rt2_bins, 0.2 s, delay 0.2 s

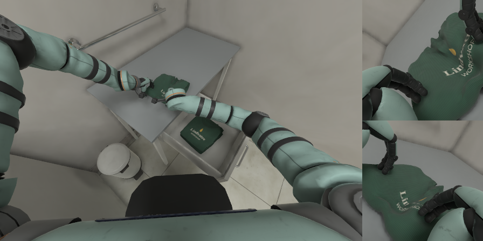R 557 42 239, 18 30 -94, 97 -19 13, 55, tips 12 6 105, 18 73 105, 3 73 105. L 625 146 239, 14 -3 -99, -87 48 -13, 51, tips 12 -8 104, 18 -71 105, 3 -71 105. Base. Head -3 52. Camera 139 -3 732, 50 -3 -86, -5 -100 1

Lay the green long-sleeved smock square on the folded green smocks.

0 129 128 122 128 128 128 82 128 128 128 128 128 128 128 128 128 128 127 122 128 128 128 91 128 128 128 128 128 128 128 128 128 128 128 128 128 128
